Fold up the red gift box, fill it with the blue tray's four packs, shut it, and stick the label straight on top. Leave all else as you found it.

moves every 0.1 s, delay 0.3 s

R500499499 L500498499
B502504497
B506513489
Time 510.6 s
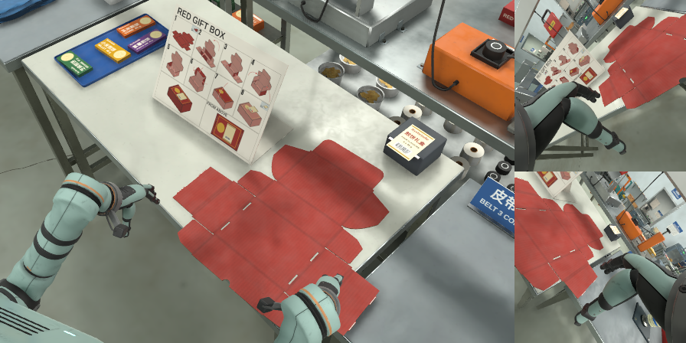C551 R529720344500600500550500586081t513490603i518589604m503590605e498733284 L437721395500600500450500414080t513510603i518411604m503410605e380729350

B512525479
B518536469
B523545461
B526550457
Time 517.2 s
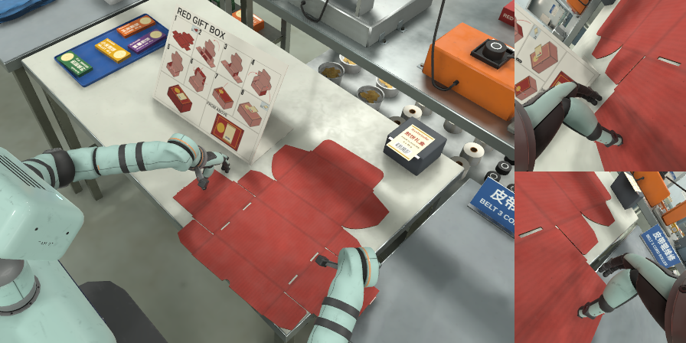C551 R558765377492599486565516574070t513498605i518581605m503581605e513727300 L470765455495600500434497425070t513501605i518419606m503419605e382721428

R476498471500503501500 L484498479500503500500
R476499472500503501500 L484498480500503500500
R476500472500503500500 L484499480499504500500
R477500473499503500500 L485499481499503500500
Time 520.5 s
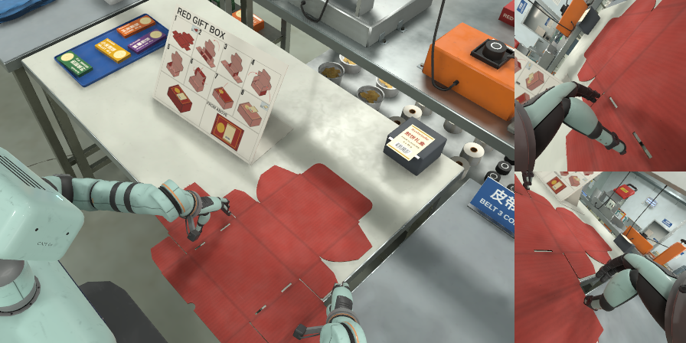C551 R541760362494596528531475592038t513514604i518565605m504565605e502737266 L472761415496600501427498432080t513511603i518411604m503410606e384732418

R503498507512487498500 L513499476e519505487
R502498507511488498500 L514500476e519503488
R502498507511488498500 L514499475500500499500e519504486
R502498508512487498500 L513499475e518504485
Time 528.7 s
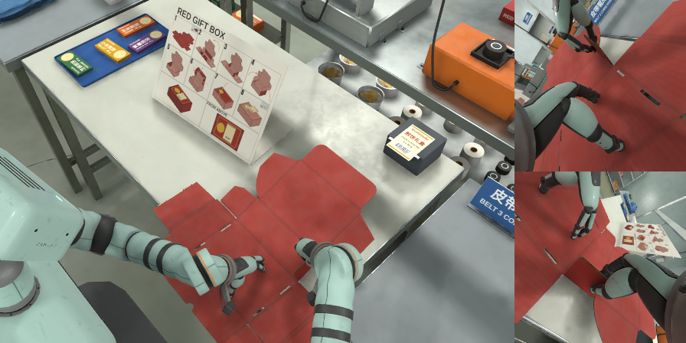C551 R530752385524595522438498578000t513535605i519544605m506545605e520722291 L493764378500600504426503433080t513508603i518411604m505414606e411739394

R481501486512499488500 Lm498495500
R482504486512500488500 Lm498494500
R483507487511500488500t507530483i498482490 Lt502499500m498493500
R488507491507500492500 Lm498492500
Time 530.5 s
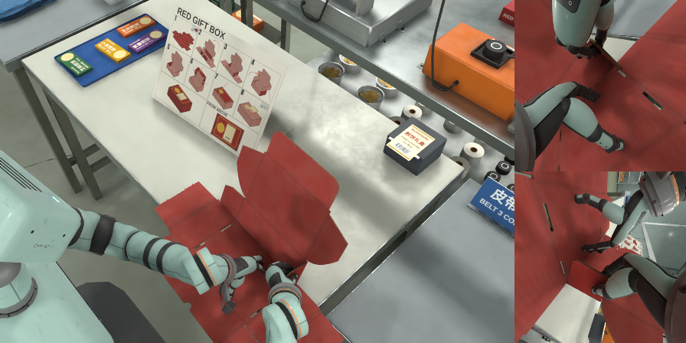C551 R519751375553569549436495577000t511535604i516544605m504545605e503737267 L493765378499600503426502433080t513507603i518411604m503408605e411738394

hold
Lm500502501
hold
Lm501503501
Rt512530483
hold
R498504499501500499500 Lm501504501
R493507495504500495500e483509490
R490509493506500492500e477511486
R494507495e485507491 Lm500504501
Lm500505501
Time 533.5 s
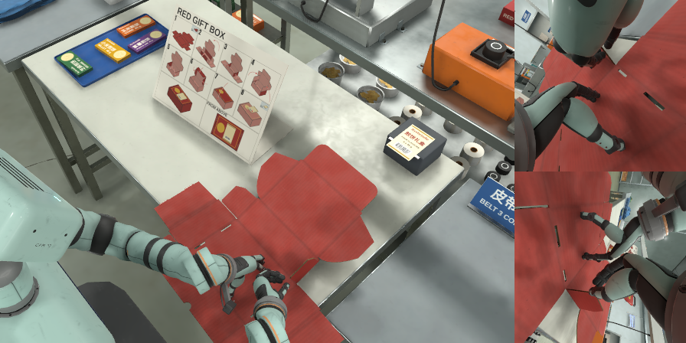C551 R513750370558562553436494576007t512530604i516550605m506550605e495740261 L493764378499600504426502433080t514507603i518411604m504411605e411739394

R494500484502499512500m498506500 L496497504500518500500m499494499
R495501485502499512500 L496499505499519500500
R495502484502499512500 L496499505499519500500
R495502484502498512500 L496499505500518500500m500499500
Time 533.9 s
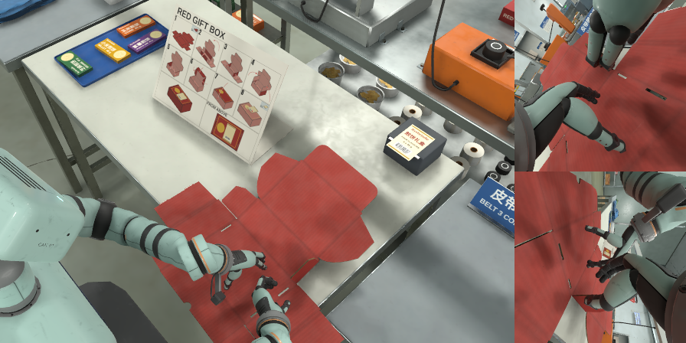C551 R511751363546569556437481575038t512514604i518565605m505564605e496736252 L492760380500600504414502450080t513510603i518411604m504414606e410736402

R495502484502498512500e503486482 L496498505500518500500
R494502484502499511500e501487484 L496498505499518500500
R494502484502499511500e502486484 L496498505499518500500
R494503484502499512500 L496499505500518500500
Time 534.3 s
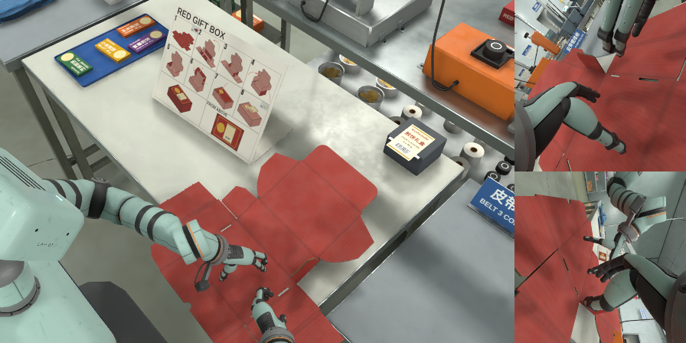C551 R508752356531574559440467573040t512513604i518565605m503565605e498730243 L491760382501600504403502476080t513510603i518411604m503411605e406730413

R495503485502499512500 L496499505500518500500
R495504485502499512500 L496498504500518500500
R494504486502498512500 L496498504500518500500
R494504486502498512500 L496498505499518500500
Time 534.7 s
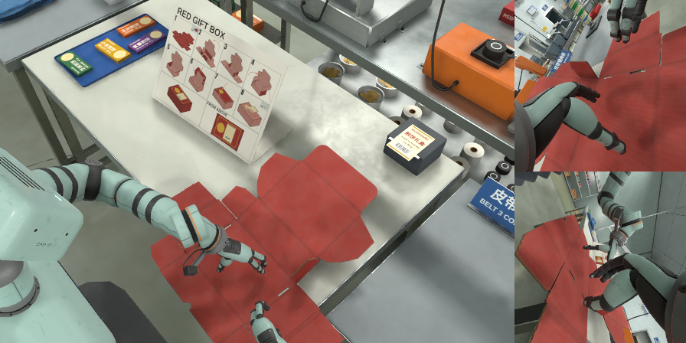C551 R506754349517577562446454571040t512513604i518565605m503565605e499724236 L489760384502600504400501504080t513510603i518411604m503410605e402724421

R494505486502499512500 L496499505499519500500
R494506486502499512500 L497499505500519500500
R494506487503499512500 L497498505500518500500
R495506487503499511500 L496499505500518500500
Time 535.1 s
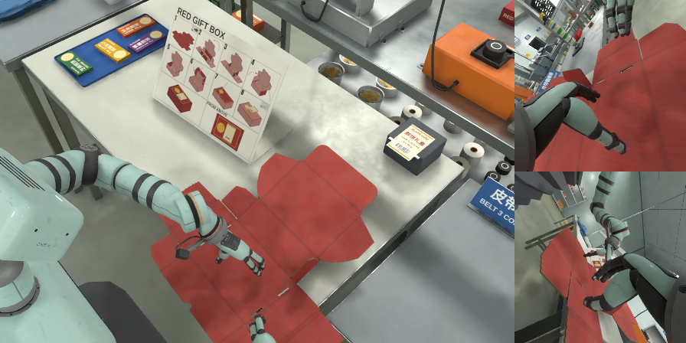C551 R503756342501576564454443568040t512513604i518565605m503565605e494724232 L488760386502600503405502531080t513510603i518411604m503410605e400718427

R494508488502499511500 L496504504500515500500
R494509488502499512500 L497510503500511500500
R494510489502498512500 L498513502500507500500
R495510490502498511500 L499513500
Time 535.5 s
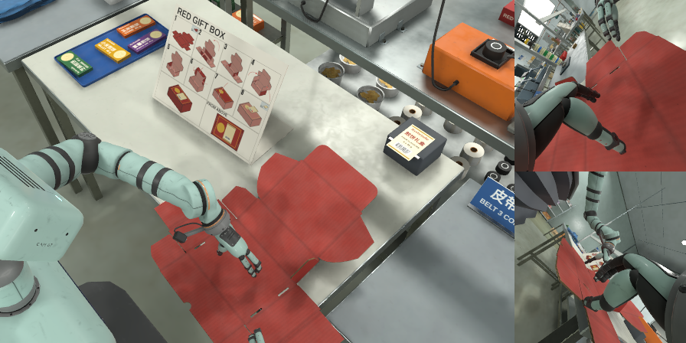C551 R501758337489573567463434565040t512513604i518565605m503565605e487726230 L487760388503600502416502554080t513510603i518411604m503410605e401712431

R496506493501499507500 L499508499
hold
L499505500
R500499501500500500500
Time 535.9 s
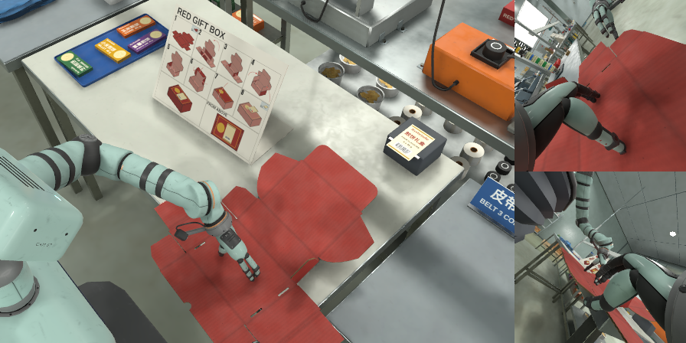C551 R498763333474567569474426562040t512513604i518565605m503565605e482728230 L487765389504600501422502563080t513511603i518411604m503411605e401712431

hold
R494499507
R488499514 Lt501499500m501499501
R486499517
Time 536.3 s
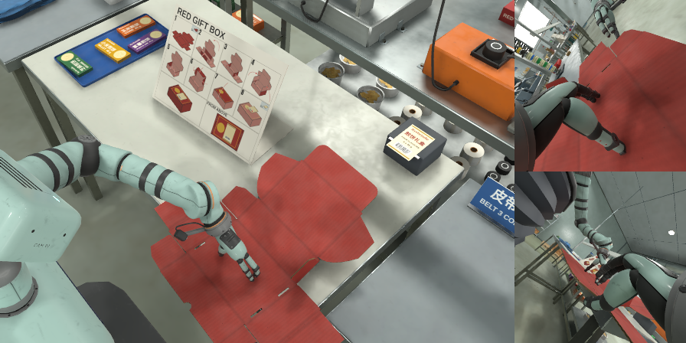C551 R498764332473567569476425562040t512513604i518565605m503565605e482729230 L487765389505600501422503563080t512511603i518411604m503411605e401713430

R487498516
R489485512499499497500e509496499
R492472507498497493500
R491470508494496490500
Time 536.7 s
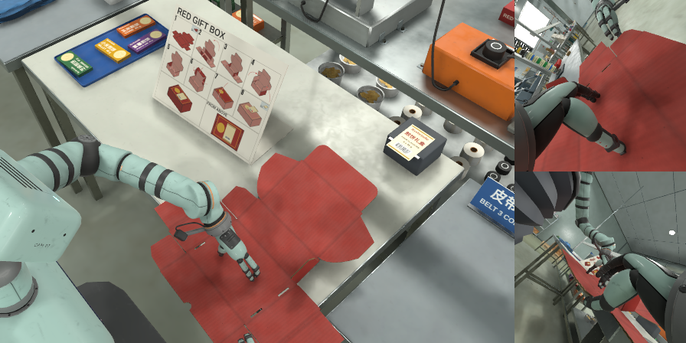C551 R493764338473567569476426562040t512513604i518565605m503565605e481731233 L487765389505600501422503563080t513511603i518411604m504411605e401713431

R488475512490496489500
R485480516488496488500t501502500 Lt501498500
R483485518489496488500 Lm500499501
R483489518489496488500
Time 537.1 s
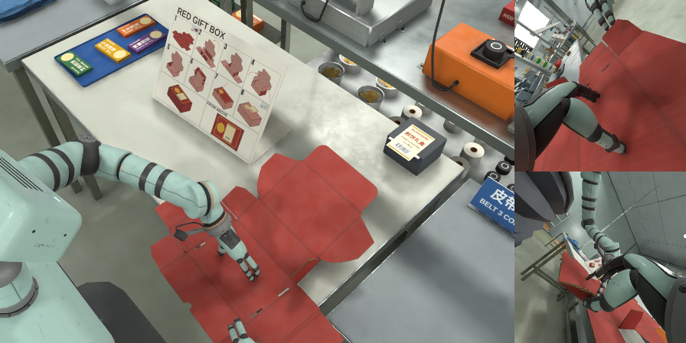C551 R490755341477573565467431565041t512512604i518565605m503565605e489726231 L487765389505600501422503563080t513511603i518411604m504410605e401713431

R482493518489496488500t501503500 Lt501497501
R483499519489498488500 Lt501495501
R484504520489499487500t501503500 Lt501494501
R484508520489499487500 Lt501493502
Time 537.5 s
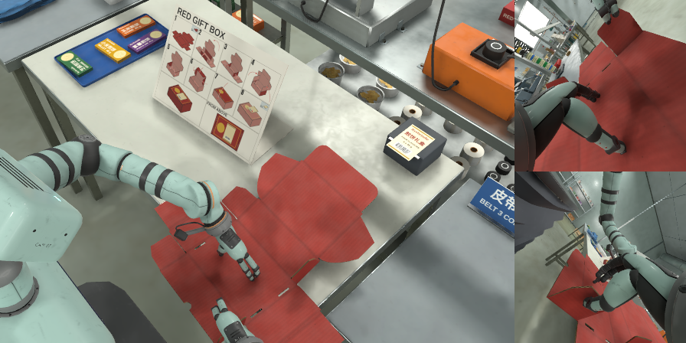C551 R482749349490587548450454573041t512512604i518565605m503565605e510716239 L487765389505600501422503563080t513511602i518411604m504410605e401713431

R483513520489500487500
R484520518490501486500 Lt501495501m499501501
R486524516492502486500
R491515510496502491500t500502500 Lt501496500
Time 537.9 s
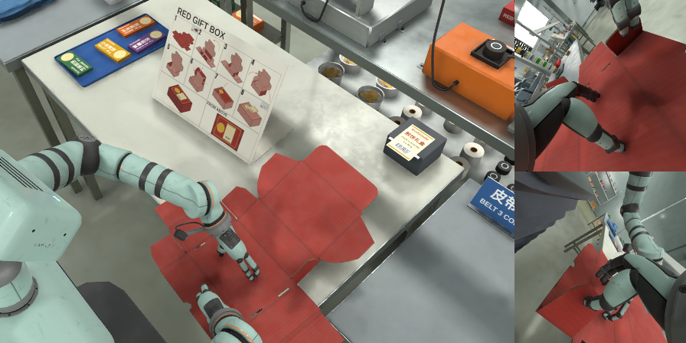C551 R475753357507594533441477578040t513513604i518565605m503565605e511727256 L487765389504600501422502563080t513510603i518411604m504409605e401713431

hold
R500500499 Lt501496501
Rt500501500
Lm500502501
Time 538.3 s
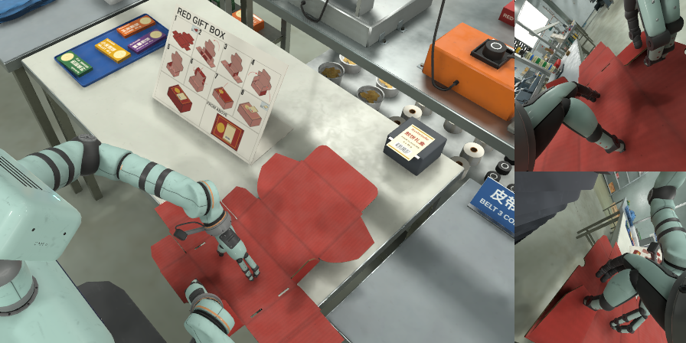C551 R471760363523595524441494581039t513514605i518565605m503565605e505736270 L486765389504600501422502563080t513509603i518411604m504409605e401713431

Rt500499500
hold
R500500499
Rt499498500 Lm499502501
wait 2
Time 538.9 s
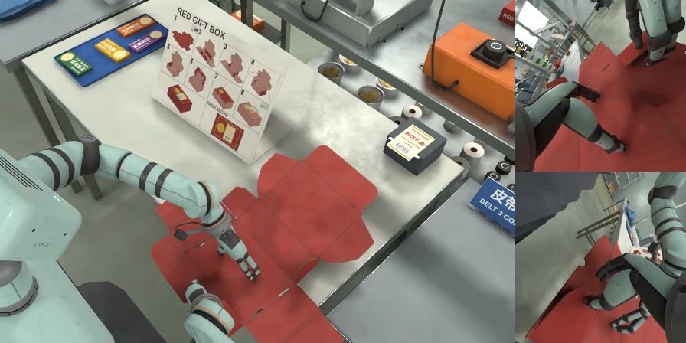C551 R471761363523595524441494581038t513515604i518565605m503565605e505736270 L487765389504600501422503563080t513509603i518411604m504410605e401713431

hold
Rt500499500
Lm500503501
R501498499t500503500i500497500m500497500
R504494494499500500500t501505500i500495500m500495500
R506490489498501500500m500495500
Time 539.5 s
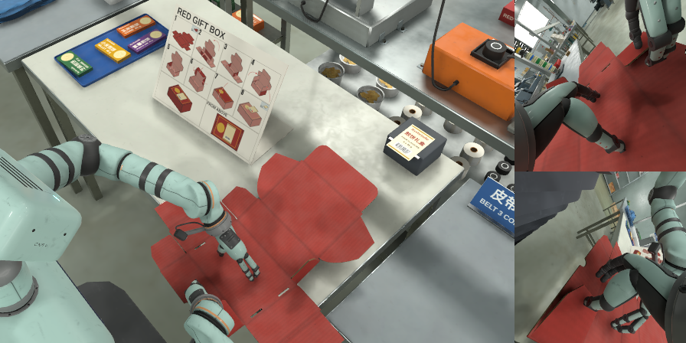C551 R471761363523595524441494581040t512513604i518565605m503565605e505736270 L487765389504600501422503563080t513509603i518411604m503410605e401713431

R507489487498501499500t500505500i500496500m500495500
R507490487t500504500i500496500m500495500
R507492487499500500500t500504500i500496500m500495500
R507494487498500500500t500504500i500496500m500495500
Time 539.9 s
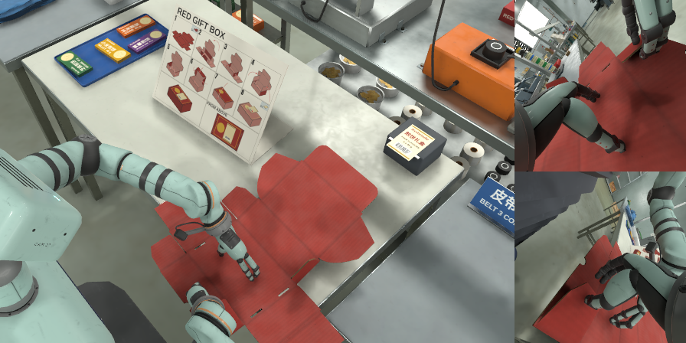C551 R473759360523595522442495581032t513517604i518561605m503561605e507734269 L487765389504600501422503563080t513509603i518411604m504410605e401713431

R507496487t500504500i500496500m500495500
R506497487t500504500i500496500m500495500
R506498488t500504500i500496500m500495500 Lm499504502
R506498489t500504500i500496500m500495500
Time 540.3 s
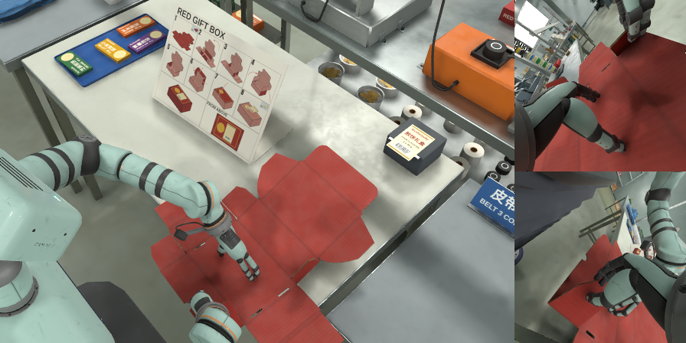C551 R476755354524595520442497581022t512521604i518557605m503555605e510731264 L487765389504600501422503563080t513510603i518411604m504410605e401713431

R506499491t500505500i500496500m500495500
R505500492t500505500i500496500m500495500
R504501493t500505500i500496500m500495500
R504501494t500505500i500496500m500496500
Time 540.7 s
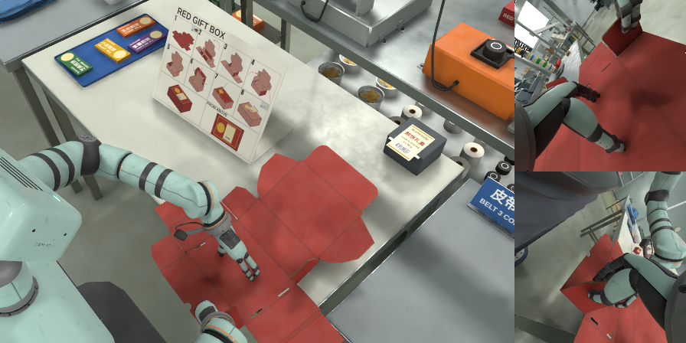C551 R478755350524595520442498581013t512525605i518552605m503550605e512727258 L487765389504600501422503563080t513509603i518411604m503410605e401713431

R503501495t501500500i500495500m500499500 Lm500504501
R503501495i500495500
R503501495t501508497i500497498m500496498
R504500497499500501500t502520492i499491495m500493496
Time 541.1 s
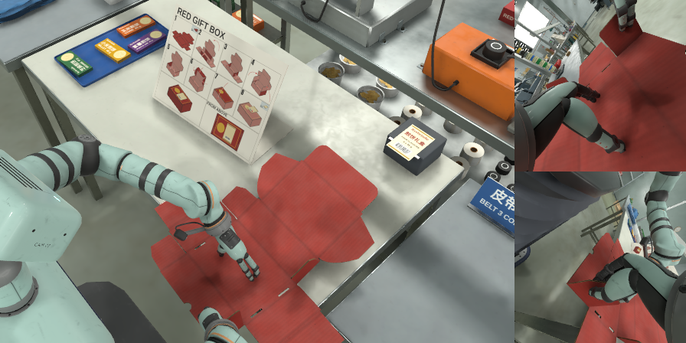C551 R480755346524595520442498581003t512530605i518547605m503544606e512724253 L487764389505600501422503563080t513509603i518411604m503410606e401713431

R507495502495500506500t503530486i499485492m501490495
R511489507491500512500t504530485i499484491m501489494 Lm500504501
R513487510489500514500
R514488512488501514500t503528485m499488493
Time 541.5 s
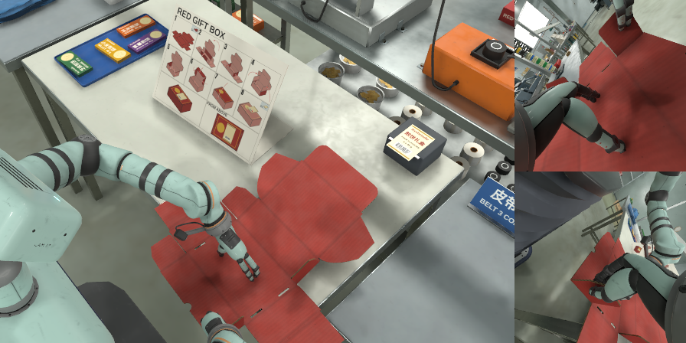C551 R482756344523595519442498581000t513532604i518543604m503543605e513722251 L487765389505600501422503563080t513510603i518411604m503410605e401713431

R515490513488501514500e518485524
R516491513488500514500e514488523
R516494514489500514500
R516497515489500514500 Lm503505501
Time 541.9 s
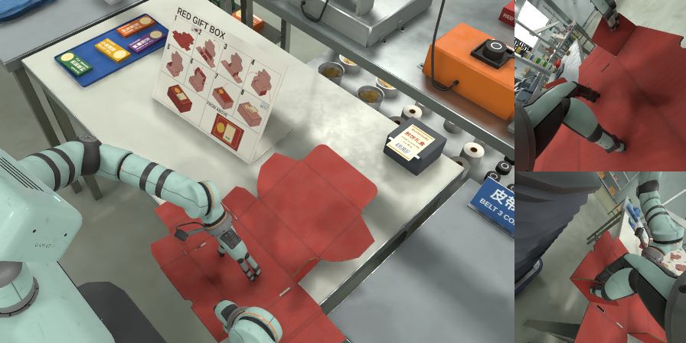C551 R486752347504600504442499582000t513533604i517542604m506544605e523714260 L487765389504600501422502563080t513509603i518411604m502410605e401713431

R517500514489500513500
R517503515489500513500 Lm504505501
R517507514488500513500
R516511513488500513500
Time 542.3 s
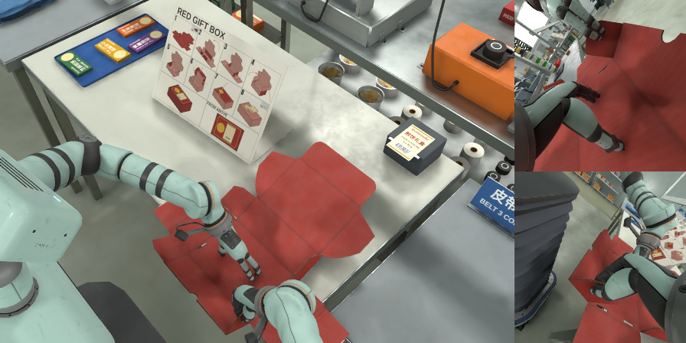C551 R492750352482597486442501581000t512533604i517542604m504544606e528709269 L487765389504600502422502563080t512508603i518411604m501410605e401713431

R515514513488501514500 Lt503498500
R512515510490500512500 Lt504498500
R506512505494500506500
Lt504498501m501503501
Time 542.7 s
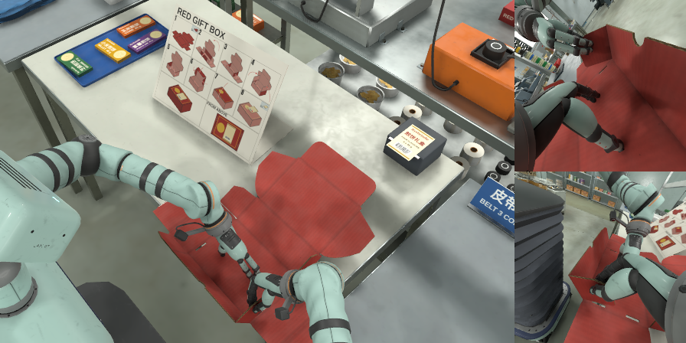C551 R498750357465589472441503581000t513533604i517542604m504544606e530708281 L487765389504600502422502563080t511508603i518411604m503411605e401713430

hold
hold
Lm500503502
hold
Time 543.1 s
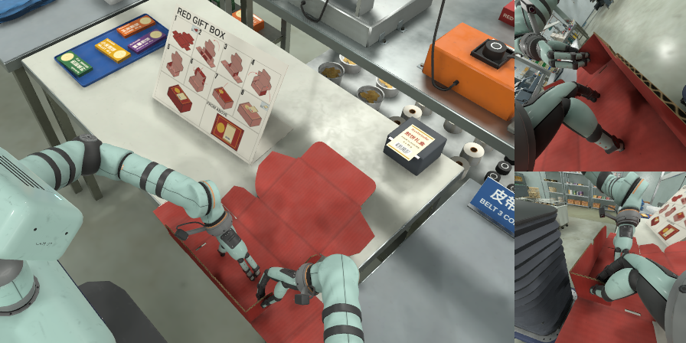C551 R502752361452579462441504581000t513533604i517542603m504544606e529709288 L487765389504600502422502563080t513508603i518411604m505411605e401712431

hold
Lm500502501
Lt504498500
Lt505498500m500502501
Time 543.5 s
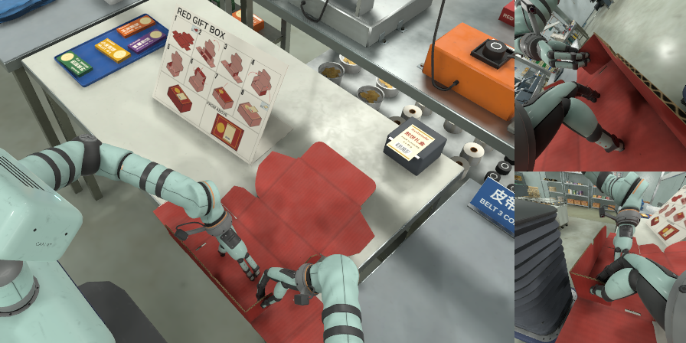C551 R502752361453580462442504581000t513533604i517542603m504544606e529709288 L487764389504600501422502563080t512508603i518411604m504411606e401713431

hold
Lm499502501
hold
hold
Lt506498501
hold
hold
Lm499501501
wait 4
R499503498t504530484 Lm500501500
R499502498500500500500t505530483i500484491 L499503500t503498500
R499502498 L499490502500497501500t502498500
R499502499 L498476504500494502500t501498500m500501500
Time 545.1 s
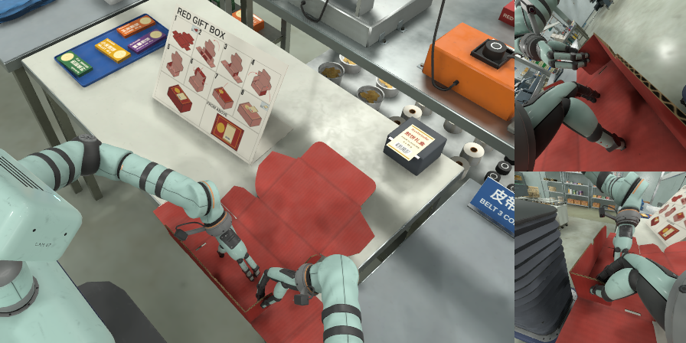C551 R502752361453580462442504581000t513533604i517542603m504544606e529709288 L487764389504600501422502563080t515508603i518411604m503411606e401712431

R499501499 L496473502501490505500t497502501m500499500
L494479499502487508500t496503501
L494486497502486510500t497504500
L494491497501485511500t498502499
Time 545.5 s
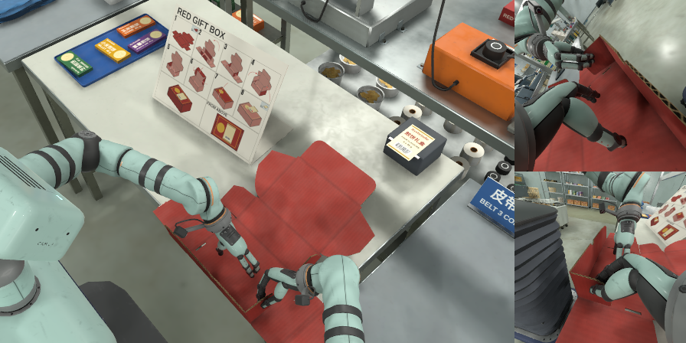C551 R502752361452579462442504581000t513534604i517542604m504544606e530709288 L487760390502600502420501560080t517506603i518411604m503412605e401710432

L493494497501485511500
L493494496502486510500
L493494496502486510500
L493494497501486510500
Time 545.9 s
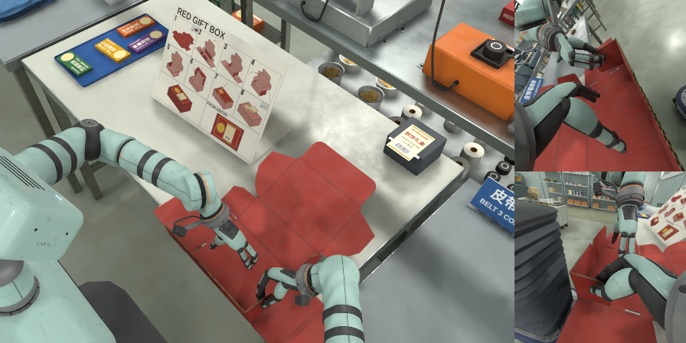C551 R502752360452579462442504581000t513534604i517543604m504544606e530709288 L484753389488599503410488541080t513510603i518411604m503410605e405703434

L493495497501486511500
L493495497501486511500
L493494497501486511500
L494494497502486510500
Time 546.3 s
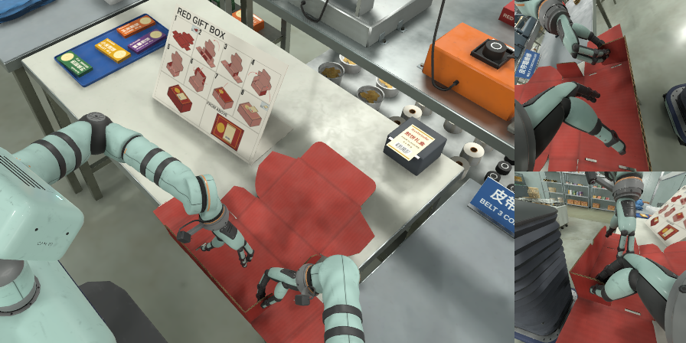C551 R502752360452579462442504581000t513534604i517543604m504544606e530709288 L480751388472596501406473521080t513511603i518411604m503410605e410698435

L494495497502486510500
L493495497501485510500
L493496498501484508500
L494498498500484506500
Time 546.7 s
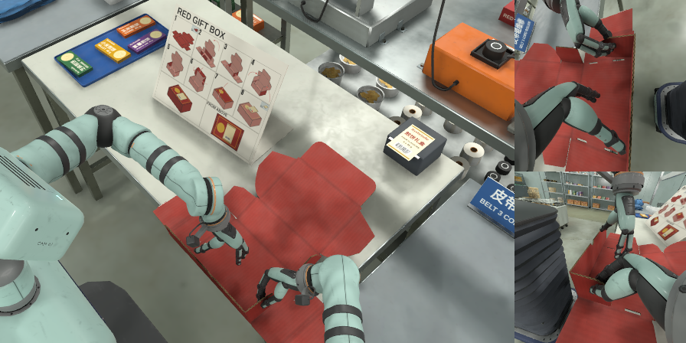C551 R502752360452579462442504581000t513534604i517543604m504544606e530709288 L477749387457590495410457500080t513510603i518411604m503410605e416692434

L495500498500484505500
L495501498500483503500
L495502498500482502500
L496503498500482501500
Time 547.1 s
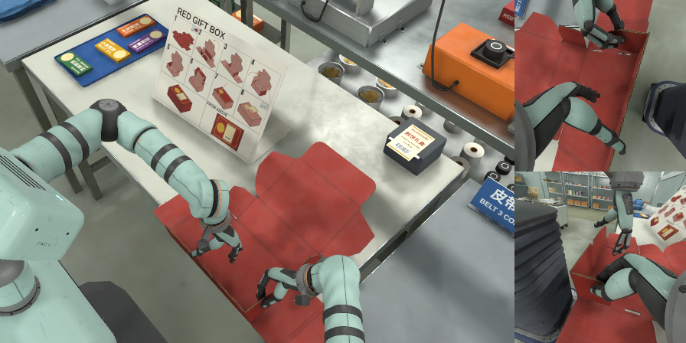C551 R502752360452579462442504581000t513534604i517543604m504544606e530709288 L474748385449585485418447478080t513510603i518411604m503410605e419687433

L497504498500483500500e498504501
L498506499500484500500
L501511502500488500500
L504515505500493500500
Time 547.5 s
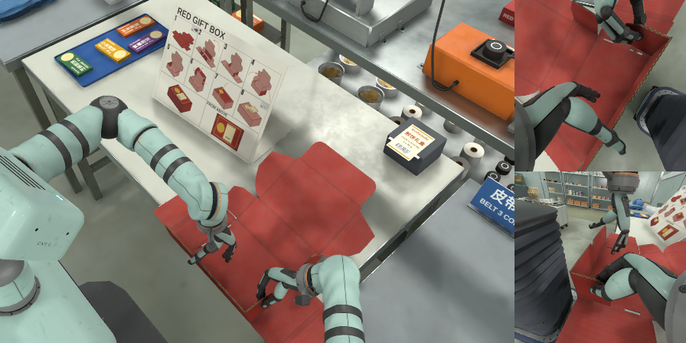C551 R502752360452579462442504581000t513534604i517543604m504544606e530709288 L472749384452583471429444458080t513510603i518411604m503410605e420685434

L503516504
L501514501
L501509501497500503500t500498501
L501504501494500506500
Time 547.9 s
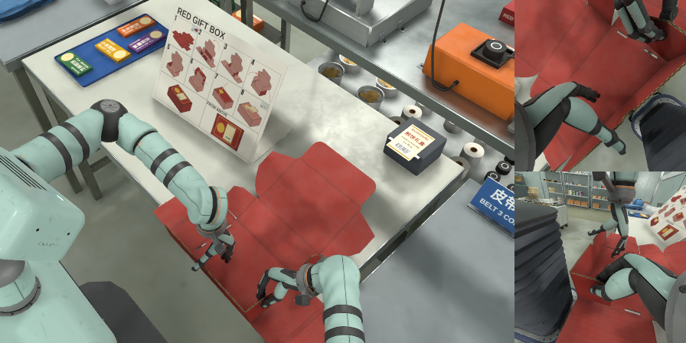C551 R502752360452579462442504581000t513534604i517543604m504544606e530709288 L473754385458583463438444445080t513510603i518411604m503410605e419688433

L500504501495500505500t501493503
Lt501491503m500498500
Lt501490503m501497500
Lt501489504m501496500
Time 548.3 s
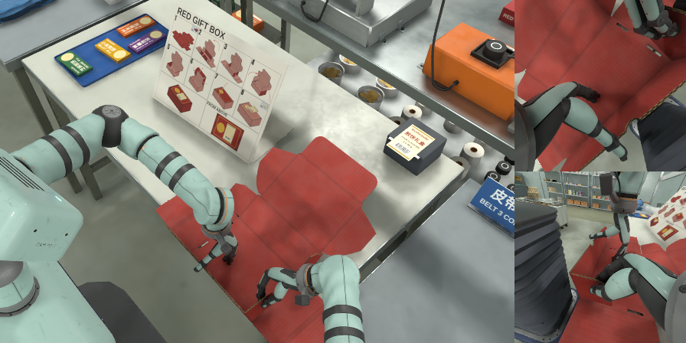C551 R502752360452579462442504581000t513534604i517543604m504544606e530709288 L474757385455579459441439447080t512516601i518411604m503412605e420691432

Lt500488504
Re492512500 Lt501488504m501495500
Re487522501
Re484525501 Lt501489503
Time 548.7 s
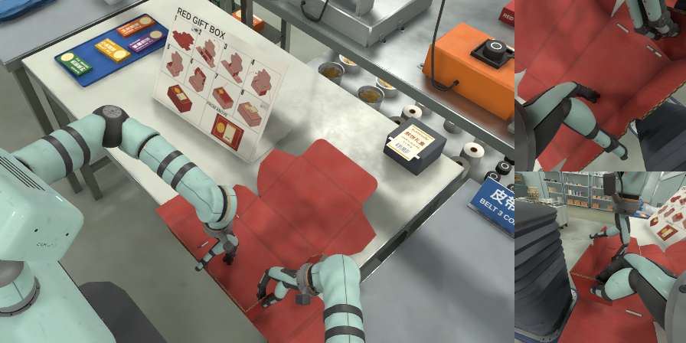C551 R503752361452579462442504581000t513534604i517543604m504544606e530709288 L475757385454579458441438448080t513516601i518411604m503412605e420691432

Re484525502 Lt501489503m501494500
Lt501489503
Lm501494500
Lt501488503m501493500
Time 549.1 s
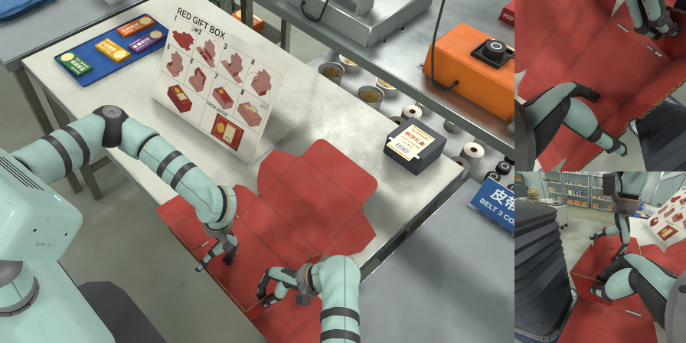C551 R503752361452579462442503581000t513534604i517543604m504544606e526715288 L474757385454579459441438448080t513513602i518411604m503412605e420691432

hold
Lt501487504
Lm501492499
hold
Rt502523489i500487494m500490495 Lt501485504
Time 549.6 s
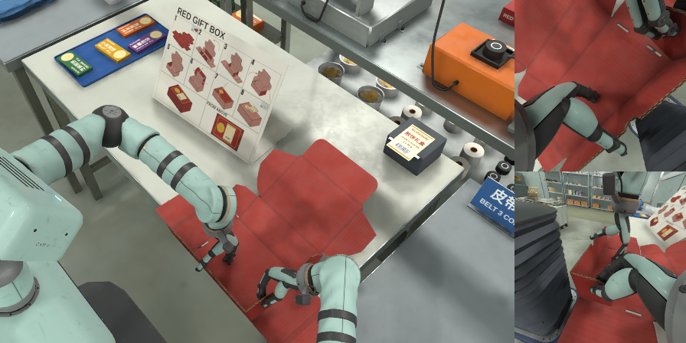C551 R503752361452579462442504581000t513534604i517543604m504544606e523718289 L474757385454579459441438448080t513512602i518411604m503412605e420691432

Rt501508497i500495498m500497498 Lt501484504m501491499
Rt500499500i500501500m500501500 Lt501484504
Rt501499500
Rt501499500i500502500m500502500 Lt501485503
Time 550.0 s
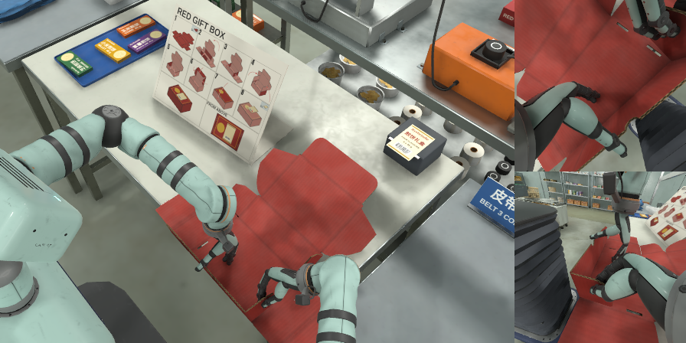C551 R503752360452579462442504581000t512533604i516543604m502544606e523718289 L474757385454579459441438448080t513513603i518411604m503412605e420691432

Rt501499500i500502500m500503500 Lm501491499
Rt501495500i500507501m501508500
Rt500489500i501513501m501513500 Lm501491499
Rt500485500i501518501m501516500 Lm501490499
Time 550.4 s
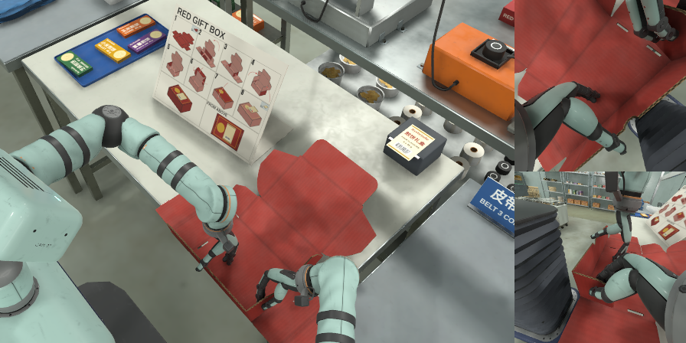C551 R502753360453580462442504581002t512531604i516545604m503546606e523719288 L474757385454578458442438448080t513510603i518411604m503411605e420691432

Rt500483500i501520501m500517500
Rt500482500i501520501m500517500 Lm501490498
Rt500482500i500519500m500517500
Rt500484500i500517499m500518499
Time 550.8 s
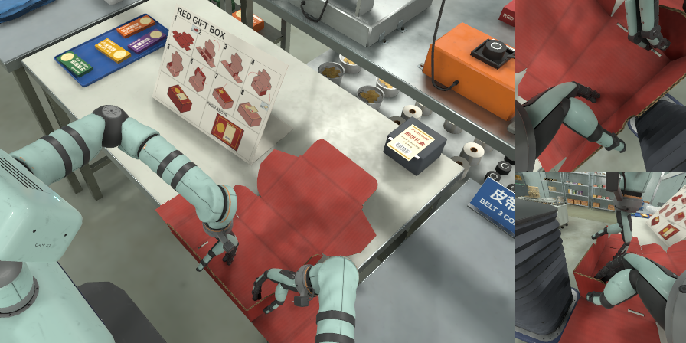C551 R502753360453580462442504581029t513519604i517560605m504561606e523719288 L474757385454578458442438448080t513509603i518411604m503411606e420690432

Rt500484498i500512498m500515499
Lt500489502m501489498
Ri500502499 Lt500491502
Rt500498500m500502500 Lt500492501
